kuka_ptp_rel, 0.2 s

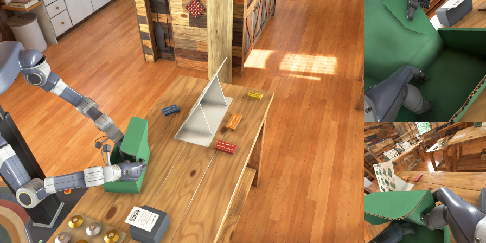R joints 26 48 -32 66 68 -69 23, 633 -98 159, -12 82 -56, 99 6 -14, 5, tips 15 38 122, 22 59 124, 6 58 124, -10 42 58, -21 41 53. L joints 14 37 -56 83 12 -72 32, 545 16 18, -1 -1 -100, -97 24 0, 53, tips 15 -13 125, 24 -81 126, 6 -81 125, -10 -40 66, -21 -39 59. Torso joints 565. Base. Camera 1070 -939 1169, -19 73 -66, 98 18 -9

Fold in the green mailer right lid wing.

R: GRIP(0.0)
R: SET_thumb({thumb_x -0.5, thumb_y 1.1, thumb_z 1.0})
R: SET_index({index_x -1.0, index_y -2.4, index_z 0.3})
R: SET_middle({middle_x -0.5, middle_y -0.3, middle_z 1.1})
L: GRIP(59.4)
